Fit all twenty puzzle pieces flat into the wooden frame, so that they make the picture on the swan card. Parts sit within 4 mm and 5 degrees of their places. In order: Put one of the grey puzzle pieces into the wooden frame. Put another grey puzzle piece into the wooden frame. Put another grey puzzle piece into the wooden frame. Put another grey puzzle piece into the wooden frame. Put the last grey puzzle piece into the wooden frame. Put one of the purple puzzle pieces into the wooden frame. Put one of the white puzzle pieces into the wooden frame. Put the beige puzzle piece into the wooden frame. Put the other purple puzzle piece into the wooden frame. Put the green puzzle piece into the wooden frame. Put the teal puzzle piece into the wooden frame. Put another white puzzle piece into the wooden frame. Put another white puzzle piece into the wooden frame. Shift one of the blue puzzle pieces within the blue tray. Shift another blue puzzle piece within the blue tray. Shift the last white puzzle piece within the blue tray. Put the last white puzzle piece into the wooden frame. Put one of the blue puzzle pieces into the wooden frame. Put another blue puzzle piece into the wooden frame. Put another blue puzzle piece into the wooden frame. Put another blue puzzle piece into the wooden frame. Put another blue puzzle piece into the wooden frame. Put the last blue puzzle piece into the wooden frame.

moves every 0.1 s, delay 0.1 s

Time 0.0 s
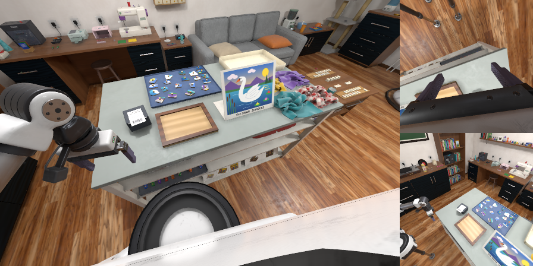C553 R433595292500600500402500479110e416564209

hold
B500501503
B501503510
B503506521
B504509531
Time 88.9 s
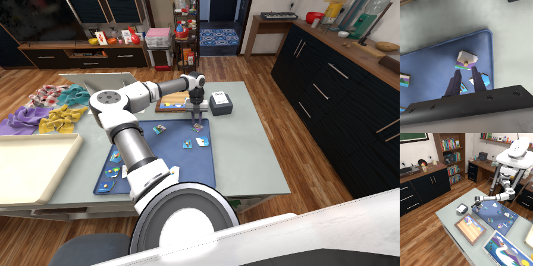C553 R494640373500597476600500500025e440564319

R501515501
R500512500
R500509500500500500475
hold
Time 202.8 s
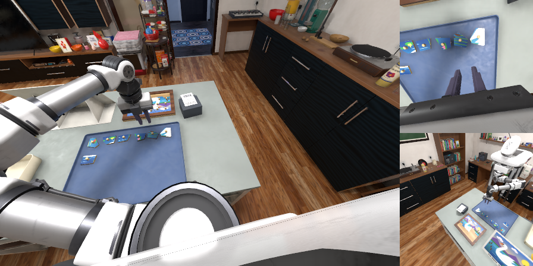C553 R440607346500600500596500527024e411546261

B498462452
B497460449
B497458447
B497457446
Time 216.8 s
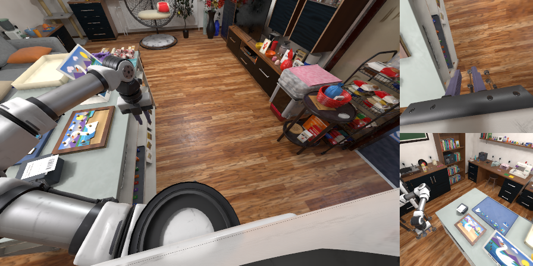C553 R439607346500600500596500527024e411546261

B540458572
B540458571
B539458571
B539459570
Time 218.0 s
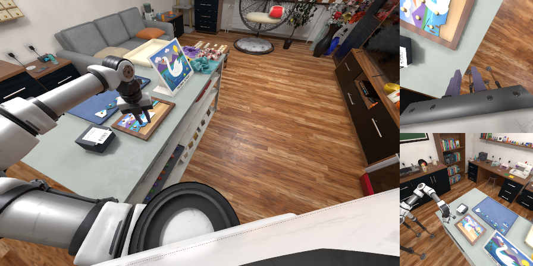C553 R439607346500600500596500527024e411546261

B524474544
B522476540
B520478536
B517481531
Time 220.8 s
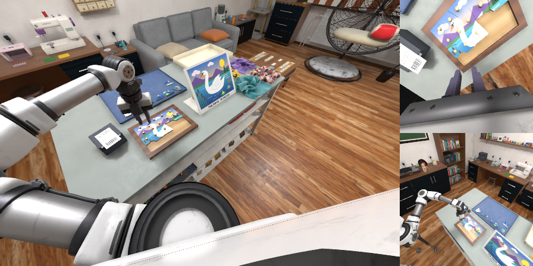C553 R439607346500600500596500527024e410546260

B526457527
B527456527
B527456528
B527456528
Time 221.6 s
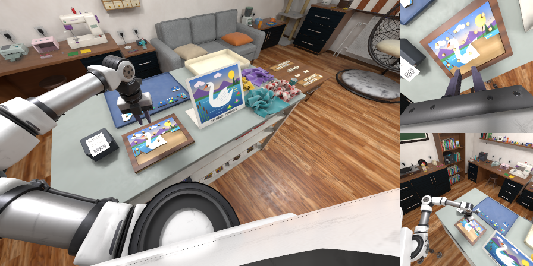C553 R439607346500600500596500527024e411546261

B525459525
B524461524
B522463523
B521465522
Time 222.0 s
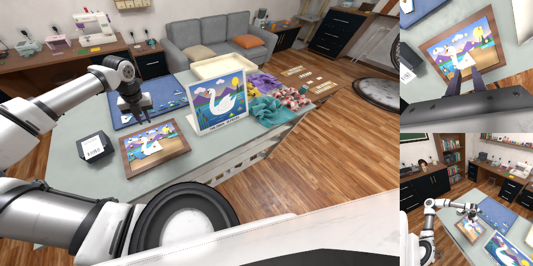C553 R439607346500600500596500527024e411546261

B520467521
B519469519
B517471517
B515474516
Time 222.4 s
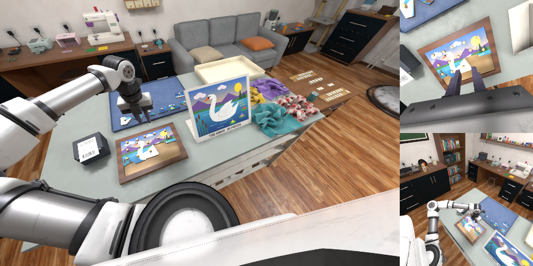C553 R439607346500600500596500527024e411546261

B513477514
B512480512
B510483511
B509486509
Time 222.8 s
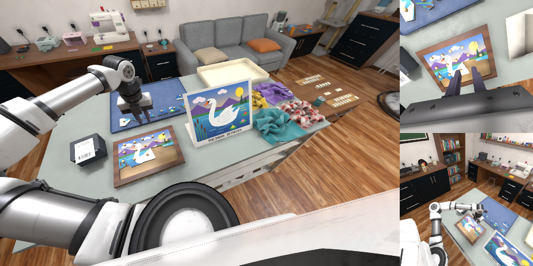C553 R439607346500600500596500527024e411546261

B507489507
B504492505
B502496503
hold
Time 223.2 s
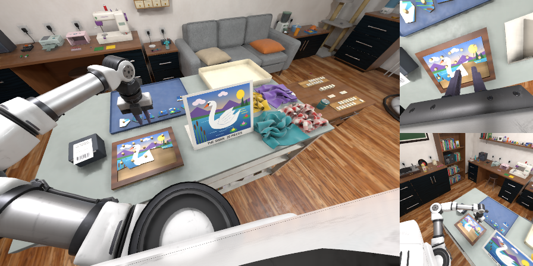C553 R439607346500600500596500527024e411546261

hold
hold
hold
R493500505
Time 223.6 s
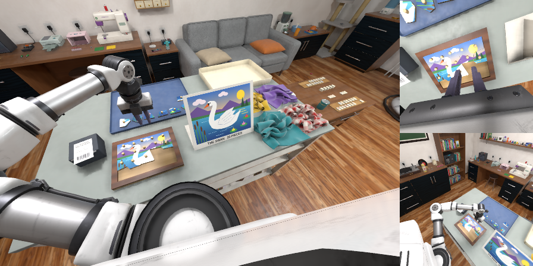C553 R439607346500600500596500527024e411546261

R484500511
R472500518
R463500525
R456500530
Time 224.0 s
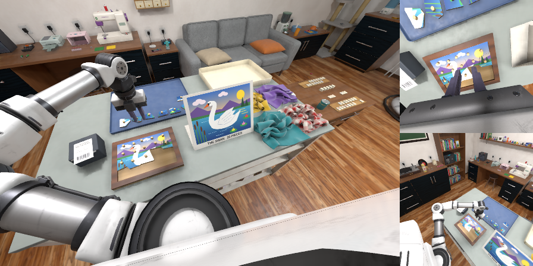C553 R428607354500600500596500527024e411548266

R451501533
R449502534
R449504534
R450510534
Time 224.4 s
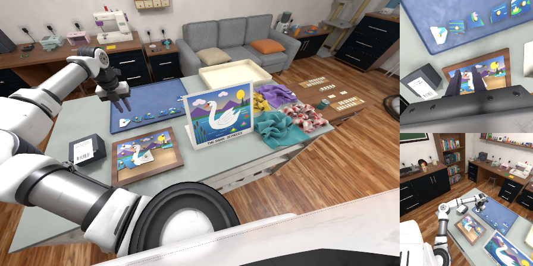C553 R406608368501600500596499527024e413553279

R452518533
R458530528
R466540523
R477543516
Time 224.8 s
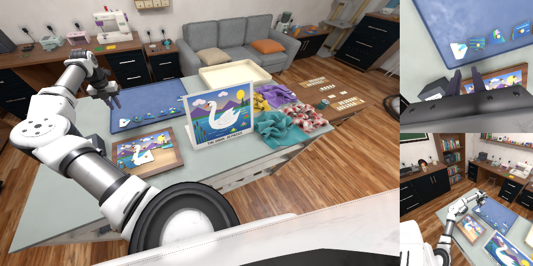C553 R390618379501600500596499527024e418560292

R488540509
R494531504
R498521502
R500511501
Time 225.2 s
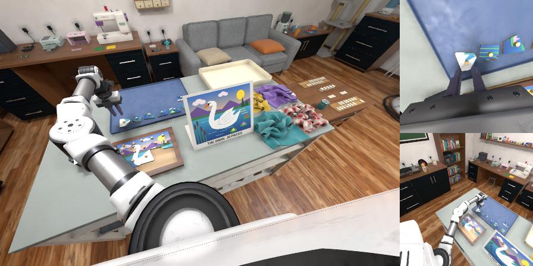C553 R385634382500600500596500527024e422571301

hold
hold
hold
hold
R500506500
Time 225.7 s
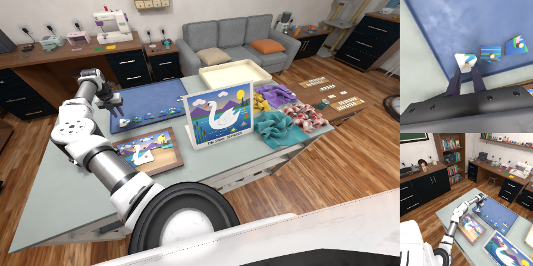C553 R385635382500600500596500527024e422571300

R500514500
R500522500
R500526500
R500523500
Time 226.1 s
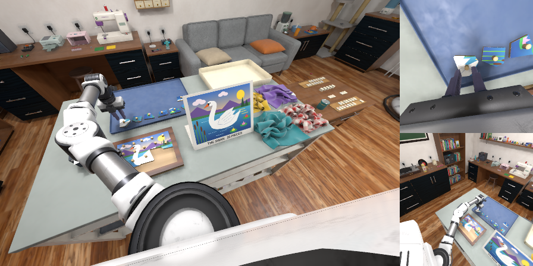C553 R385643382500600500596500527024e422575301

R500515500500500500475
R500507500
R499502500
hold
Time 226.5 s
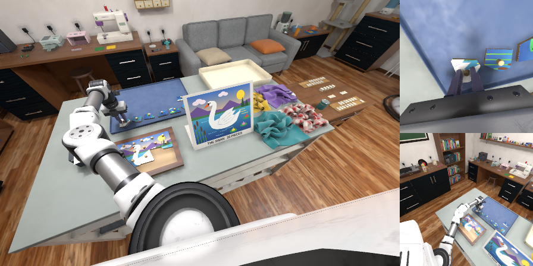C553 R384647382500600500596500527011e422578301

hold
hold
R500499500
R501491500
R503481498
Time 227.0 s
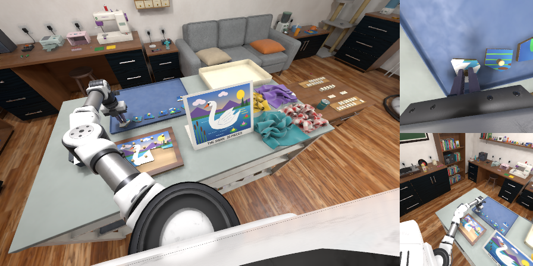C553 R385647382500600500596500527010e422577301

R514474488500499500500
R527475476500497500500
R538483465500496500500
R546492459500494499500
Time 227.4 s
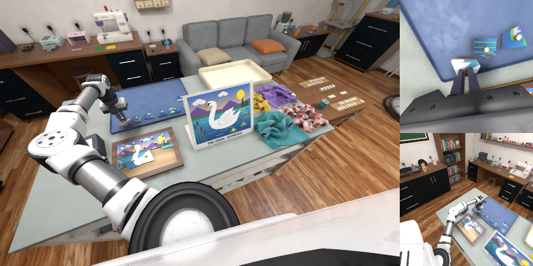C553 R395636373499600501595501531010e413568285

R549498457499493499500
R550500457499493499500
R550501457499493499500
R549501457499493499500
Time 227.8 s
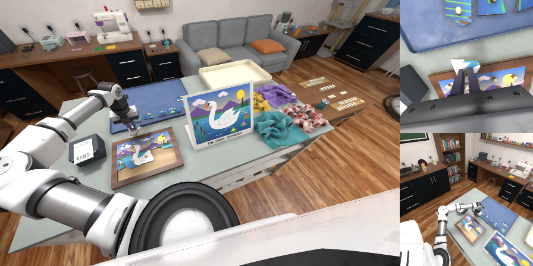C553 R417636355499600500592501540010e408562267

R549500457500494499500
R549500458500494499500e497496471
R544500463499495499500e498497478
R537500469499496499500e500495486
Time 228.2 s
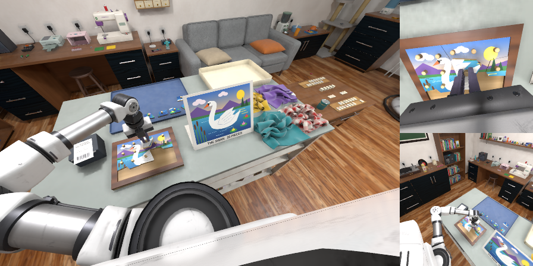C553 R437636337499600500588501548010e407559255

R527500477
R518501484
R509501492
R503500498
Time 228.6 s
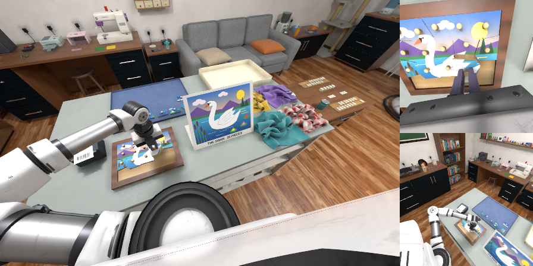C553 R446636330499600500587500550010e407558251

hold
hold
R500506500500499500500
R500513500500498500500
R500515501
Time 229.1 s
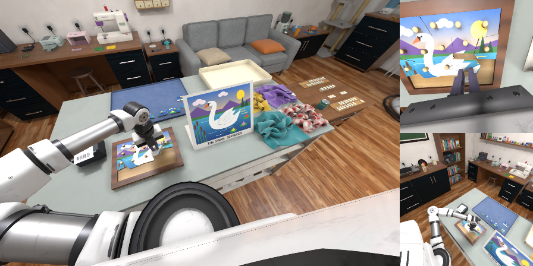C553 R446637330500600500587500550010e407558252

R500512501500499500500
R500507500
hold
hold
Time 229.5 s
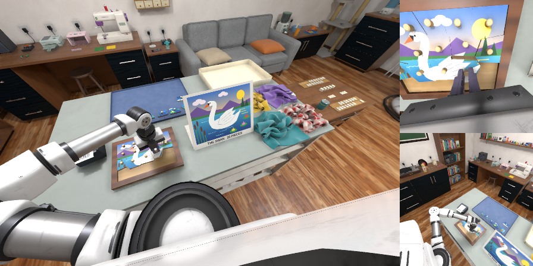C553 R446642330500600500586500552010e407561253

hold
hold
hold
R499500500
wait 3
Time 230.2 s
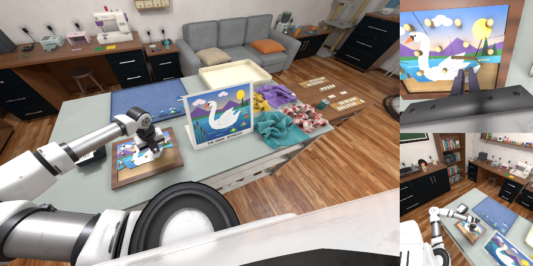C553 R445642330500600500586501552010e407561253

hold
R500502500
R501503500500499500500
R501503500
R500503500
R500503500
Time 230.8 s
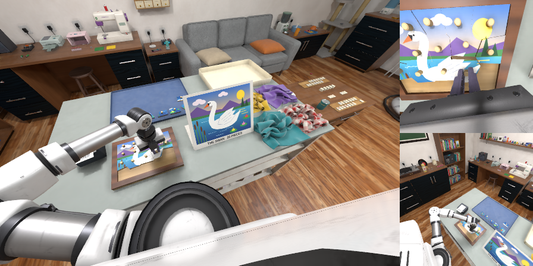C553 R446643330500600500585501552010e407561253

R499503500
R498503502
R497503503
R498503502
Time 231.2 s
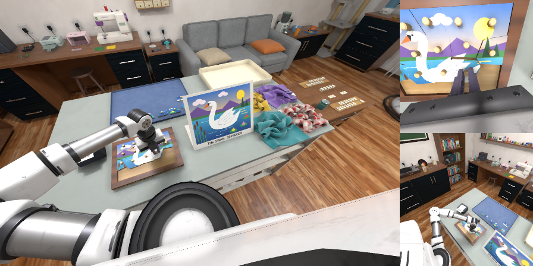C553 R445644330500600500585501552010e406562253

R499503501
hold
hold
hold
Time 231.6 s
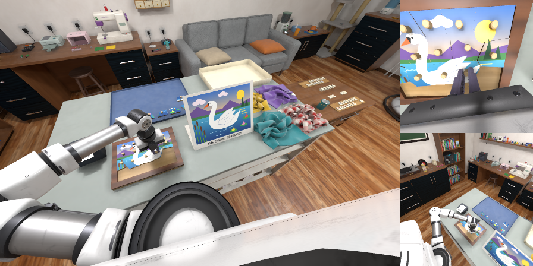C553 R444646331500600500585501552010e406563254

R501500500
R501500500500501500514
R501500500500501500509
hold
hold
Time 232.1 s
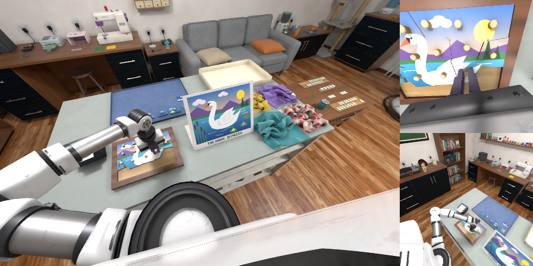C553 R445646331500600500586501552013e406563254

hold
hold
R500499500
R499491501
R499483505500501500500
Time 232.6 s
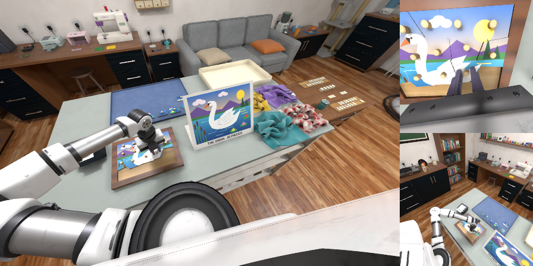C553 R445645331500600500586501552019e406562254

R499481522501505500500
R499483541501510500504
R501489554501518500500
R504496560502524501500
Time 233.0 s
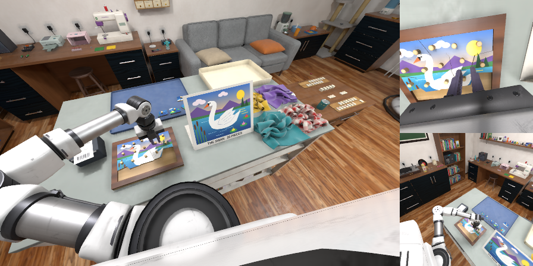C553 R444637347500600501593500537019e408560266

R508499563503526501500
R512500563503527501500
R516501562503527500500
R519500561503527500500
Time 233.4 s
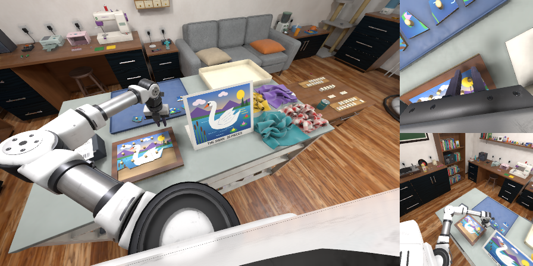C553 R449637374500600504600500498023e416564289

R523500559503527500500
R527500558503527500504
R531501556503526500500
R533502552503525499500
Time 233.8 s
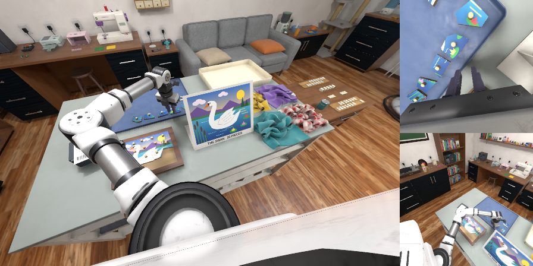C553 R460637399503600507591500459027e430569311

R532502545502521499500
R529503537502514500497
R521504526502507500500
R513506516
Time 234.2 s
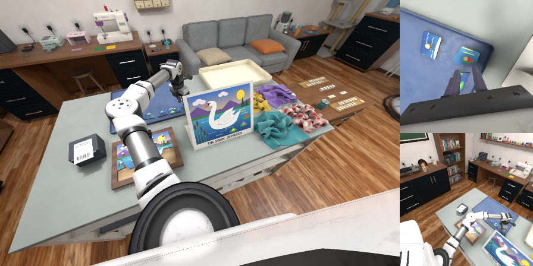C553 R472638415506600507580499440025e446573324

R506504508
hold
R500500500
hold
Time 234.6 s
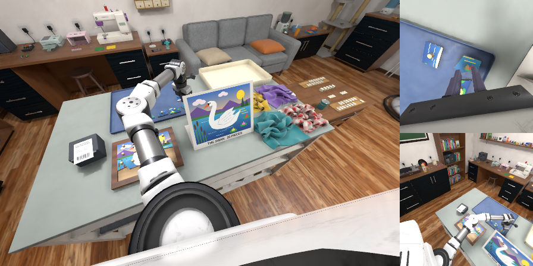C553 R474639417506599508580500440024e448573326

hold
hold
R500505500
R500511500
R500516500
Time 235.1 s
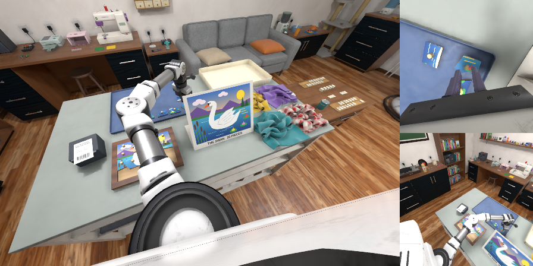C553 R474640417506599508580500440024e448574326

R500517500
R500514500
R500510500500500500476
R500505500
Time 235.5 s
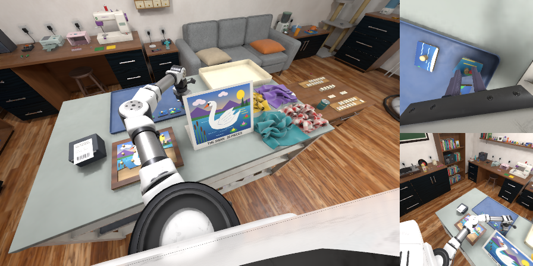C553 R474647417506599508580500440024e449578326

hold
hold
hold
hold
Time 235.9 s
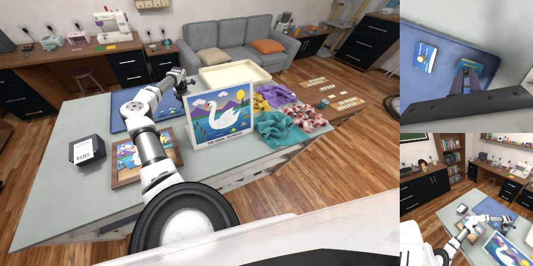C553 R474647418506599508580500440010e449578326

R500499500
R500491500
R497483498
R486478489500497500500
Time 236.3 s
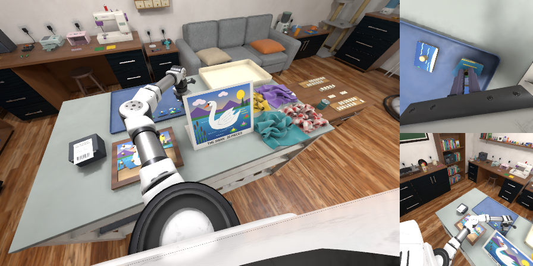C553 R474644417506599508580500440010e448576326

R474478478500491500500
R464484467500482500500
R460491459500474500500
R462497454499471500500
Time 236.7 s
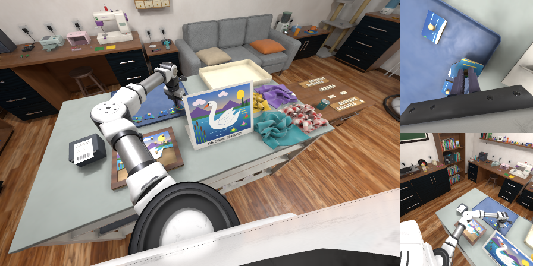C553 R460637404503599510592501462010e432570312

R466500450499470499500e462494454
R472501446499469499500
R478500443499468500500
R486500440499469500500
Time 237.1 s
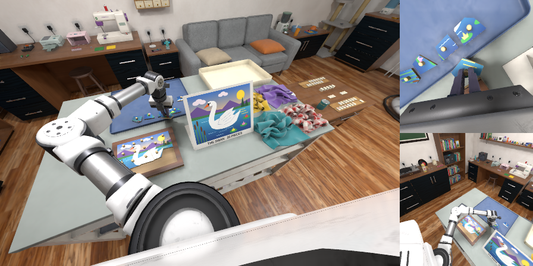C553 R447637381499599511600500507010e417566291

R494500439499469500500
R502500439499469499500
R508501440499469499500
R515502441499469500500
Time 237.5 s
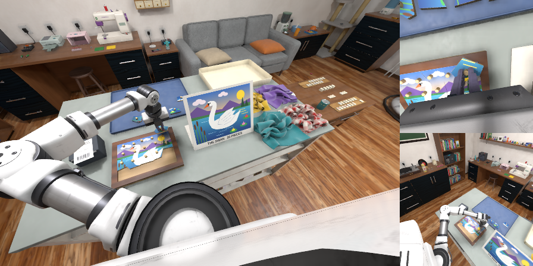C553 R447637357495599509589500546010e411561276

R520502444499471500500e495493470
R521505452500479500500
R518508462500487500500
R513511476499494499500
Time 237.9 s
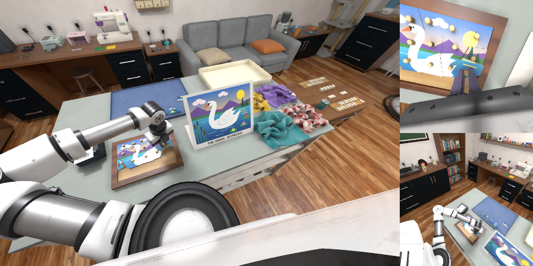C553 R456639333492599507565500576010e408557260

R508512488
R503508496
hold
hold
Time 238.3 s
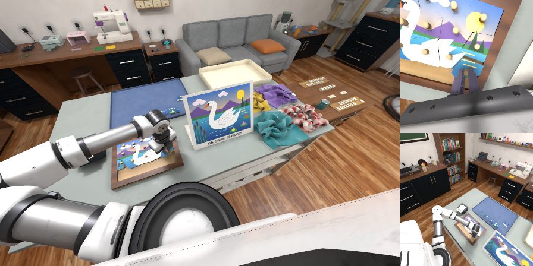C553 R458642330493600506564500577010e407559260

hold
R501501500
R501502500500499500500
R501503500
R500503500
